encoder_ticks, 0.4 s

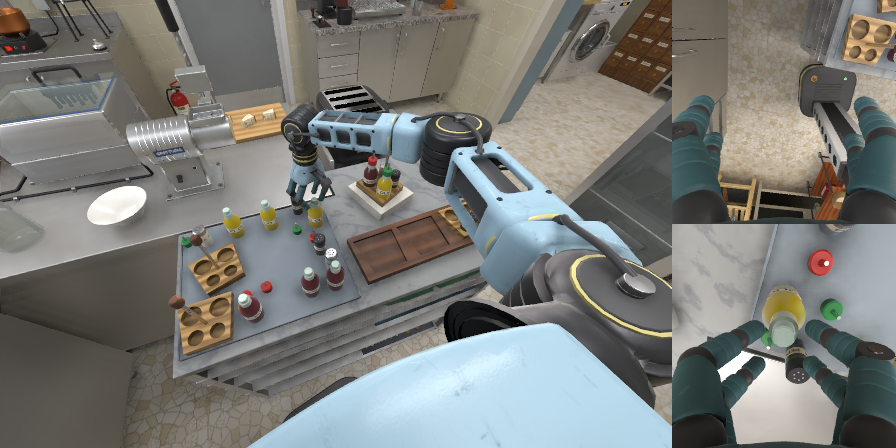R joints 83 33 -93 67 -93 81 114, 578 -217 106, 0 0 -100, -18 98 0, 33, tips 19 -24 131, 19 25 131, -19 26 131, -19 -26 131. L joints 11 119 7 117 -56 92 -64, 358 360 356, 0 0 -100, 0 -100 0, 112, tips 19 66 131, 19 -66 131, -19 -66 131, -19 66 131. Torso joints 801. Base. Head -30 52. Camera 119 -37 614, 53 -31 -79, -50 -87 0
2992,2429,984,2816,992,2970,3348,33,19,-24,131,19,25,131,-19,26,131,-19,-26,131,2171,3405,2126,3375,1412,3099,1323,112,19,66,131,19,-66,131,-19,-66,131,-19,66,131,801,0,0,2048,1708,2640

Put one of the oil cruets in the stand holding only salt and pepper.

2987,2430,983,2817,989,2964,3349,4,19,-6,126,19,0,123,-19,1,123,-19,0,123,2171,3405,2126,3375,1412,3099,1323,112,19,66,131,19,-66,131,-19,-66,131,-19,66,131,801,0,0,2048,1709,2640
